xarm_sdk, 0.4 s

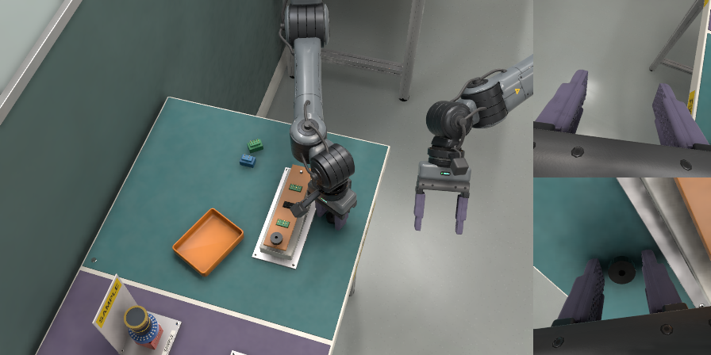R 568 -128 15, -1 0 -100, -55 -83 1, 40. L 622 87 124, 75 1 -66, 1 -100 0, 68. Base. Camera 1259 -64 1302, -51 -15 -85, -15 98 -8
right.set_servo_cartesian([567.7, -128.3, 15.1, 179.7, 0.3, -33.6])
right.set_gripper_position(366)
left.set_servo_cartesian([622.3, 87.4, 124.4, -179.9, -49.0, 0.5])
left.set_gripper_position(615)
base.move(0.0, 0.0, 0.0)

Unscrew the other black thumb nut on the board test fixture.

right.set_servo_cartesian([571.6, -133.1, 85.5, 179.8, 0.2, -36.6])
left.set_servo_cartesian([622.3, 87.4, 124.3, -179.8, -49.0, 0.5])
base.move(0.0, -0.1, 0.0)
